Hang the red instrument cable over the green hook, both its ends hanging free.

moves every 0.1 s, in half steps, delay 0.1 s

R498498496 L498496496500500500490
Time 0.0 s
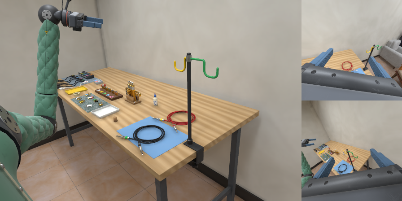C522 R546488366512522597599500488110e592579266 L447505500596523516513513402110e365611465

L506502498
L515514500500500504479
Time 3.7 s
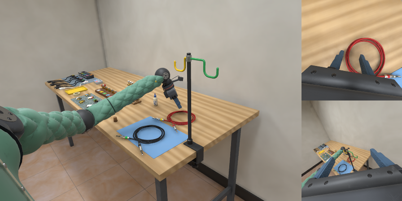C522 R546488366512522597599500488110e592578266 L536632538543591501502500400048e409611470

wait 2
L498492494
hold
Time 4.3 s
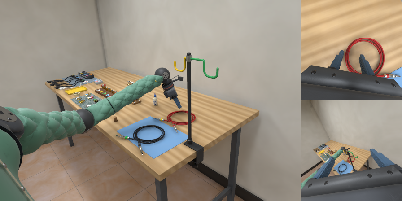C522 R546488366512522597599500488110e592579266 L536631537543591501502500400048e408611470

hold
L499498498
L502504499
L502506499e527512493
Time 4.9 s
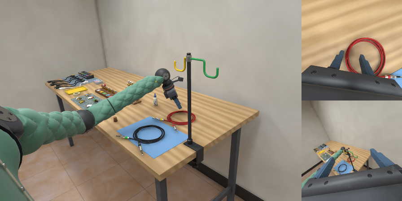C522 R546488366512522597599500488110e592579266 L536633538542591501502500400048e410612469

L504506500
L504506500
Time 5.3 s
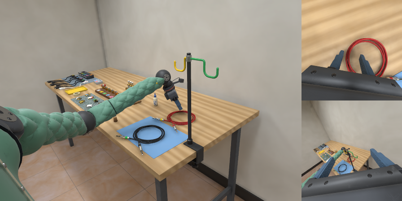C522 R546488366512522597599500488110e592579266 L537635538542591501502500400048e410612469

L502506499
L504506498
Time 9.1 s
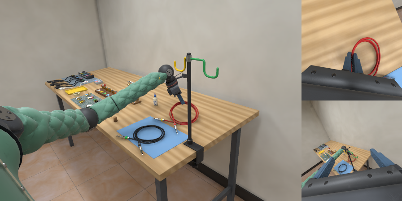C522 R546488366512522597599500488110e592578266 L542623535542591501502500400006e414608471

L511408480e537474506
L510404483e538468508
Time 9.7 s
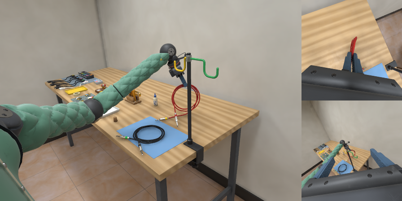C522 R546488366512522597599500488110e592578266 L546593530542591501502500400006e422597474

L514384483e556450504
L513386486e560448503
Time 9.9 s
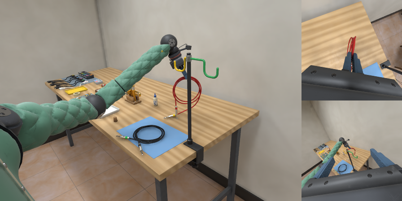C522 R546488366512522597599500488110e592578266 L547581529542591501502500400006e427592475

L513382486
L513388486
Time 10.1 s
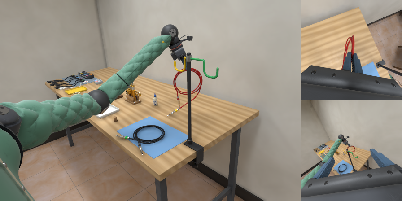C522 R546488366512522597599500488110e592578266 L549569527542591501502500400006e432586475

L514386487e547426504
L514390487e536420504
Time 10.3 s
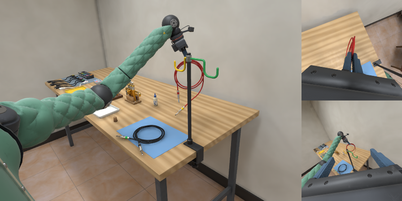C522 R546488366512522597599500488110e592578267 L551557526542591500502500400006e435579476

L509408490e534428503
L507424491e520436502
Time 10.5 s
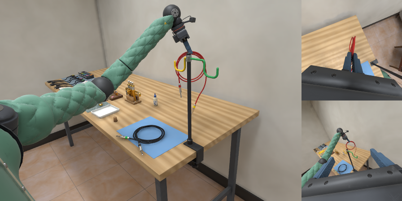C522 R546488366512522597599500488110e592578267 L552548526542591501502500400006e437571477

L506444493e520450500
L502460495
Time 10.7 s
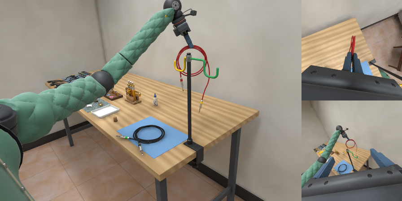C522 R546488366512522597599500488110e592578267 L552542525542591501502500400006e438565478

L502478495
hold
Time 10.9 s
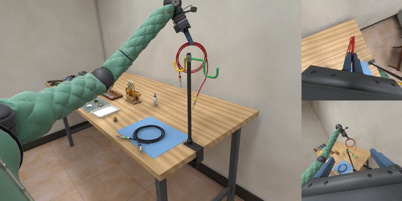C522 R546488366512522597599500488110e592578267 L553539525542591501502500400006e439564477

hold
hold
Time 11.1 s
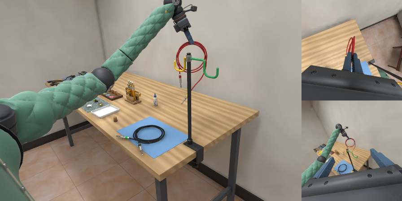C522 R546488366512522597599500488110e592578267 L553540525542591501502500400006e439564477

hold
hold
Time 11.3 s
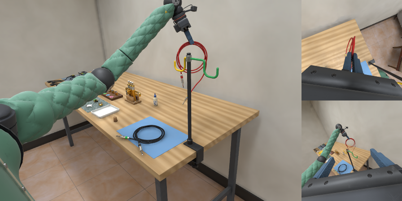C522 R546488366512522597599500488110e592578267 L553540525542591501502500400006e439564477

hold
L499496494
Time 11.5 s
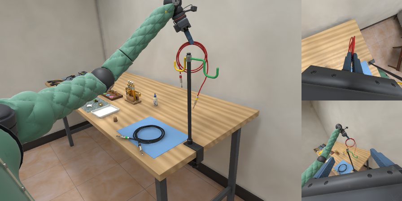C522 R546488366512522597599500488110e592578267 L553540525542591501502500400006e439564477

hold
hold
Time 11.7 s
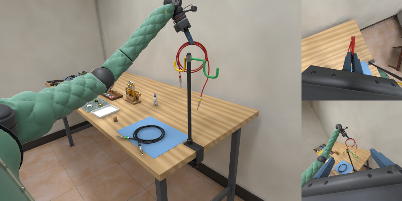C522 R546488366512522597599500488110e592578267 L553540525542591501502500400006e439564477

hold
hold
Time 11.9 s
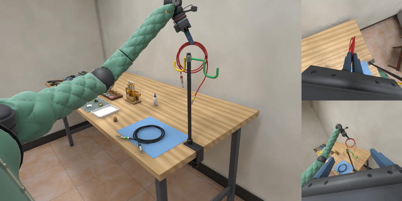C522 R546488366512522597599500488110e592578267 L553540525542591501502500400006e439564477

hold
hold
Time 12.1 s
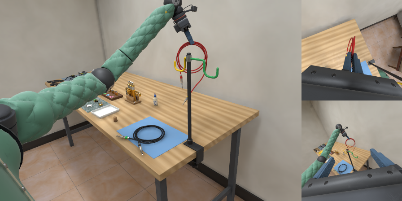C522 R546488366512522597599500488110e592578267 L553540525542591501502500400006e439564477

hold
hold
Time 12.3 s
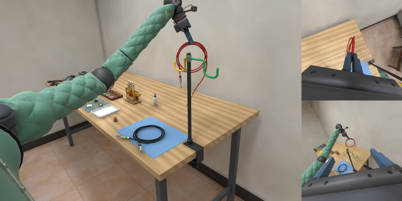C522 R546488366512522597599500488110e592578267 L553540525542591501502500400006e439564477

hold
L489494489500498500500
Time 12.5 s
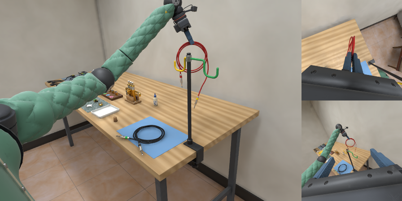C522 R546488366512522597599500488110e592578267 L553540525542591501502500400006e439564477

L477494482e483498505
L465496474500496500500e461498510
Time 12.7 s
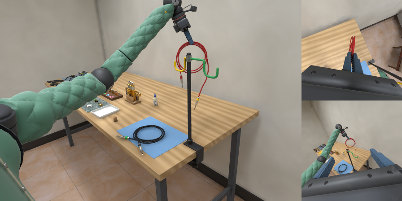C522 R547488366512522597599500488110e592578267 L551540523542591501503500400006e435564478

L455494467499496498500e455504511
L446494455497494499500e446510510
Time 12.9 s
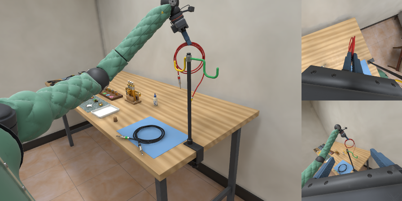C522 R546488366512522597599500488110e592578267 L547540520543590502505500400006e429564480

L437494449497494499500e429500513
L427496442497494499500e418504511
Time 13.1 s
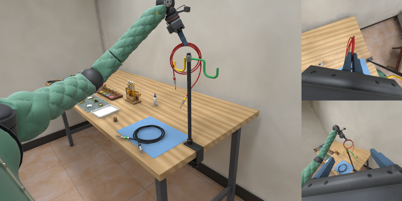C522 R546488366512522597599500488110e592578267 L540540515543590503508500400006e420564481

L423496441497492497500
L421496438497492497500
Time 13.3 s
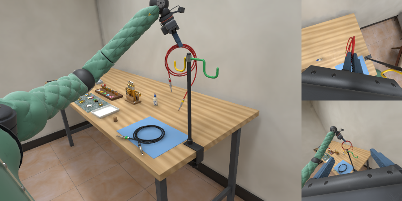C522 R546488366512522597599500488110e592578266 L532540509544590504510499401006e410565482

L421496438497492499500
L421494438496492500500
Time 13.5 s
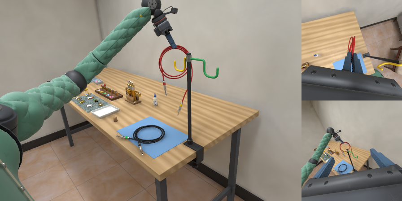C522 R546488366512522597599500488110e592579266 L524540502544589505513498401006e400566482

L421494438496492500500
L421494438497492499500
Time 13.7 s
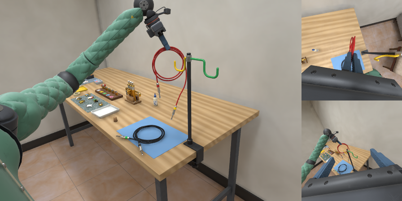C522 R546488366512522597599500488110e592579266 L516540496545589505517497401006e391566482

L421496438497492499500
L421494436497492499500
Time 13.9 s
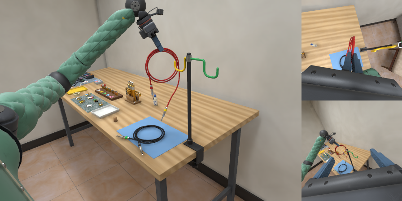C522 R546488366512522597599500488110e592579266 L508540490545589506520497402006e381564481

L424494433497492497500
L432496427497492497500
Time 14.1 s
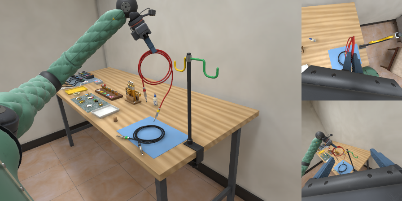C522 R546488366512522597599500488110e592579266 L500540483545589507523496403006e371562479

L440496421497492499500
L454496413496490500500
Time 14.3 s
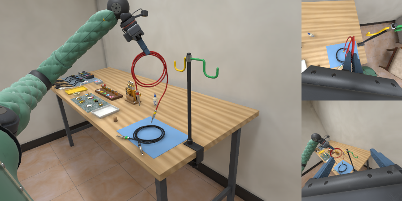C522 R546488366512522597599500488110e592579266 L493540475546589508526495404006e363559477

L471494406495488498500
L493496403497488497500
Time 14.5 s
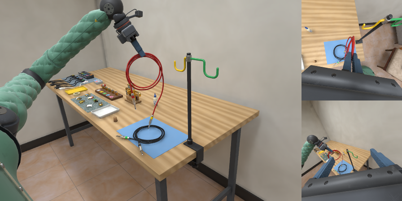C522 R546488366512522597599500488110e592579266 L490540465546588508530493405006e359557476

L512496399497490497500
L529496405497492499500
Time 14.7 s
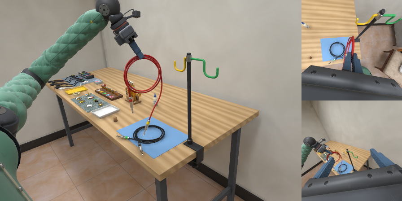C522 R546488366512522597599500488110e592579266 L491540455547588509534492406006e363559477

L542496408497490499500
L550496413497490499500
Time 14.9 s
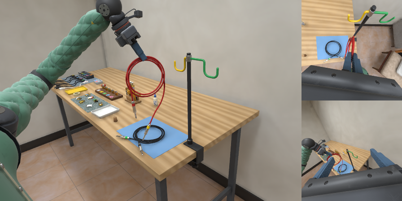C522 R546488366512522597599500488110e592579266 L496540446547588510537491408006e375562480

L554496418499492498500
L558496417498492496500e613502511
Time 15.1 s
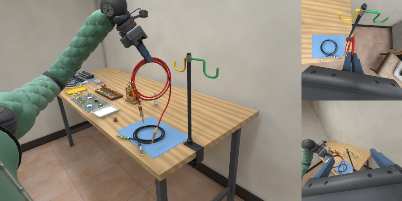C522 R547488366512522597599500488110e592579266 L501540438547588511540490409006e387564482

L558496417497492497500e598480506
L555494420497492497500e588466502
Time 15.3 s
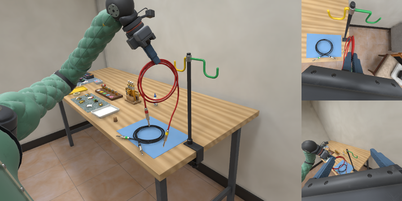C522 R547488366512522597599500488110e592579267 L508540429547587512543489411006e398562483

L557494419499492498500e583454502
L562496421499492498500e591456498
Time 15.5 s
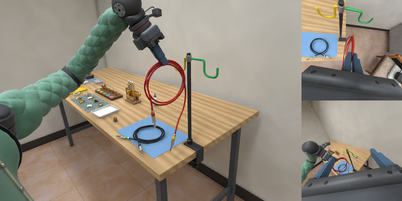C522 R546488366512522597599500488110e592579266 L514540421547587513546489412006e407557483

Re497510503 L566496426497492497500e592460491
L576498437497490497500e593468489
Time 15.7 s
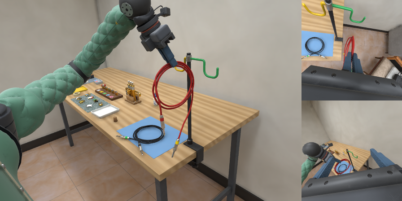C522 R547488366512522597599500488110e592579267 L521540413547587514549488414006e417552482

L582496448497490497500e599474482
L588496467498488496500
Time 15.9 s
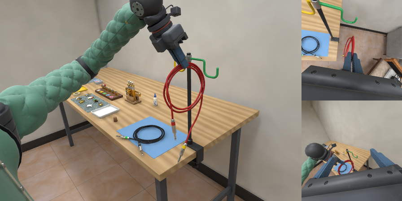C522 R546488366512522597599500488110e592578267 L530540408547587515552486416006e427548480

L590498488498488496500
L585496512498490496500
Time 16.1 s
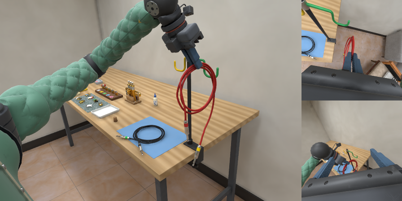C522 R547488366512522597599500488110e592578267 L540540407547587516556485418006e436548478

L570496527498492496500
L555496533498492496500
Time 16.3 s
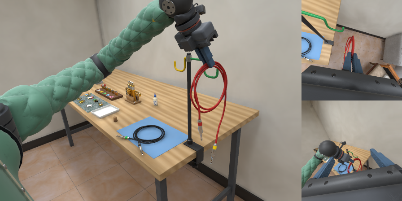C522 R547488366512522597599500488110e592578267 L548540410547586517558484420006e441548477

L541496530
L529496522499496498500
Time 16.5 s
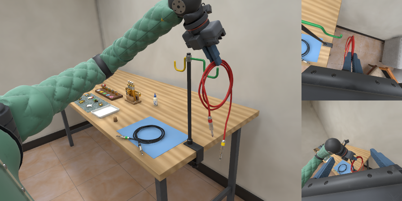C522 R546488366512522597599500488110e592578267 L553540413547586518560483421006e442549477

L519496514
L509496507
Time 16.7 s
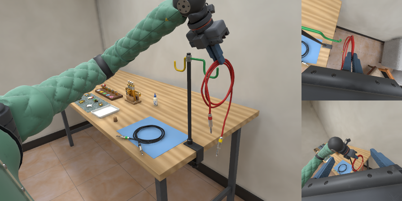C522 R546488366512522597599500488110e592578267 L555540415548586518560483422006e443549476

hold
hold
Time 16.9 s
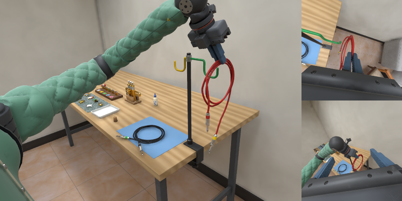C522 R547488366512522597599500488110e592578267 L556540416548586518560483422006e443549476

hold
hold
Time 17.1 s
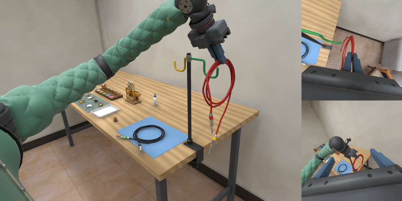C522 R546488366512522597599500488110e592578267 L556540416548586518560483422006e443549476

hold
hold
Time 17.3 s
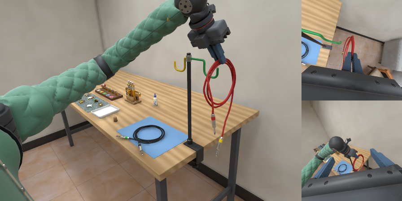C522 R546488366512522597599500488110e592578267 L556540416548586518560483422006e443549476

hold
L492496508
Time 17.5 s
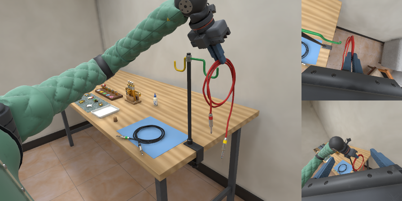C522 R546488366512522597599500488110e592578267 L556540416548586518560483422006e443549476

L484496520
L473496533
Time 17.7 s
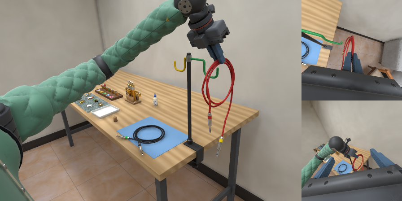C522 R547488366512522597599500488110e592578267 L555540418548586518560483422006e440550477

L466498543502500499500
L465504545
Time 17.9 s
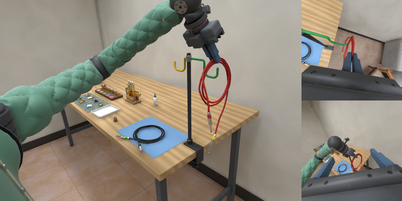C522 R546488366512522597599500488110e592578267 L551541423548586518560483422006e435550479

L468512542
L479526528e462514507
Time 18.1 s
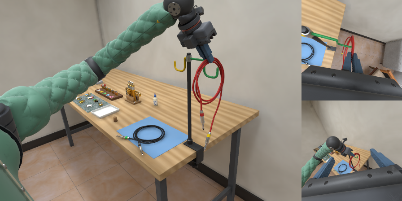C522 R546488366512522597599500488110e592578267 L548542428548586518560483422006e429552480

R500498496 L488536514
L494536502
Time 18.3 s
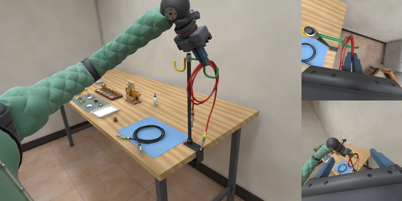C522 R546488366512522597599500488110e592579267 L546546430548586518560483422006e425553481

L498534496
L500528496
